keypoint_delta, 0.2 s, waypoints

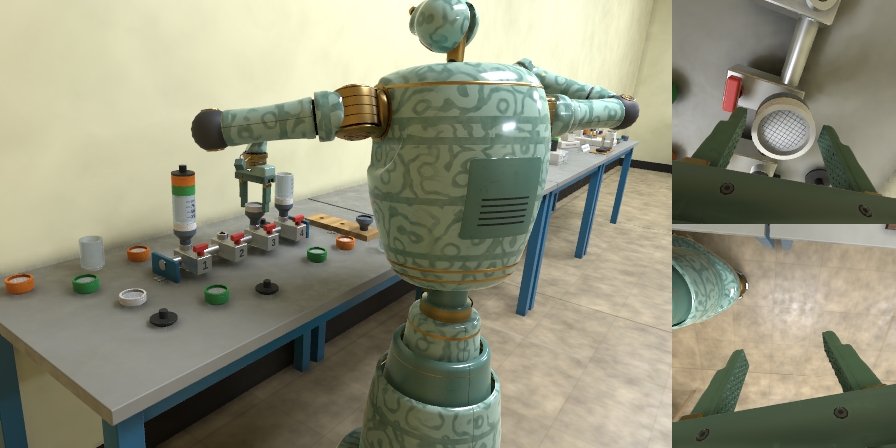R 549 224 1601, 0 100 0, 35 0 94, 73. L -209 412 1436, 0 100 0, -84 0 55, 70. Base. Camera 542, 2 30 95, 100 -5 0

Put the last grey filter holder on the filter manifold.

R500500500 L507461503501501502497501497 B500500500
